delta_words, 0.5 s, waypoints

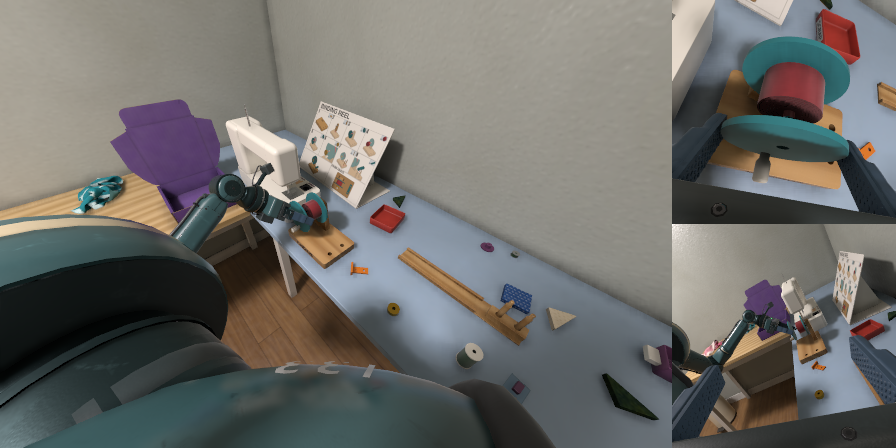R 394 182 64, -69 7 72, 71 27 65, 110. L -109 424 494, 65 68 34, 65 -26 -72, 97. Base. Head 32 43. Camera 536, 0 68 73, 100 0 0

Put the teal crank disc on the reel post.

L right 9 up 1 away 7 close 10 B500500500
